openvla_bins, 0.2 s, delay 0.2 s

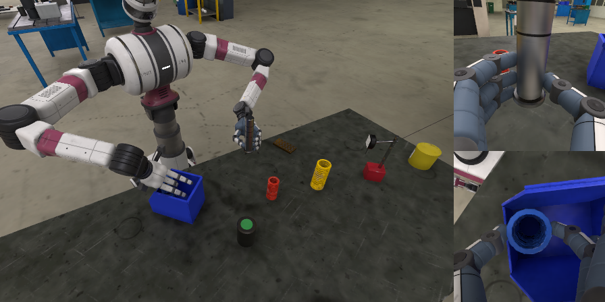R -214 109 826, 20 36 91, 93 23 -29, 42, tips 0 -31 144, 23 86 142, 0 29 146, -23 80 145. L 87 -28 936, 5 68 -73, -100 7 0, 25, tips 0 23 144, 23 -20 146, 0 -20 146, -23 -24 146. Camera 728, -3 -75 -66

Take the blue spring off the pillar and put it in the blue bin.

129 129 128 128 128 128 56 128 128 128 128 128 128 128 128 128 128 128 128 128 128 128 128 128 128 21 128 128 128 128 128 128 128 128 128 128 128 128
